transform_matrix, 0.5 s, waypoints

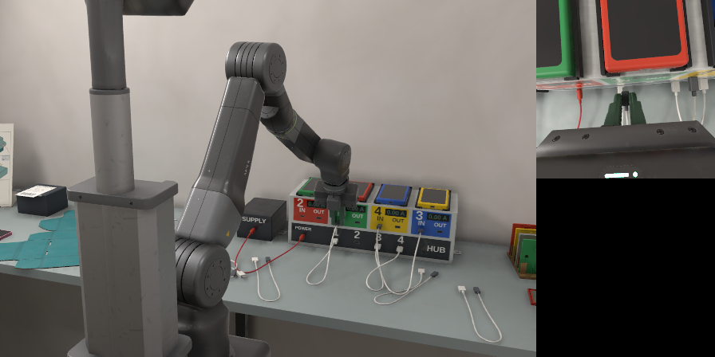R 653 -167 102, 42 -1 -91, 0 -100 1, 11. Base. Camera -848 -440 641, 92 29 -27, 31 -95 1
matrix: 0.905 -0.001 0.425 0.653 0.001 -1.000 -0.005 -0.167 0.425 0.005 -0.905 0.102; gripper: 0.011
base: 0.000 0.000 0.000

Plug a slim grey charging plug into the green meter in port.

matrix: 0.903 0.008 0.431 0.665 0.007 -1.000 0.004 -0.167 0.431 0.000 -0.903 0.102; gripper: 0.000
